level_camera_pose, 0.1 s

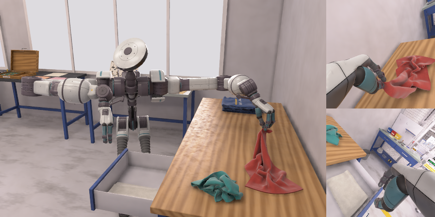R -298 615 1360, 0 100 1, 10 1 -99, 38, tips 21 29 153, 30 87 155, 6 87 155. L 579 581 1431, 10 99 -11, -65 14 75, 0, tips 22 -54 152, 36 -69 155, 6 -58 152. Base. Camera 1587, 0 31 95, 100 0 0
R426654590500600501510501401038t500500500i500500500m500500500 L645645608510599489435514575000t500500500i500500500m500500500 B500500500

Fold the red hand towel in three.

R425654590500600501510501401039t500499500m500501500 L644637612512599487433517573000t504469484i492523489m500505497
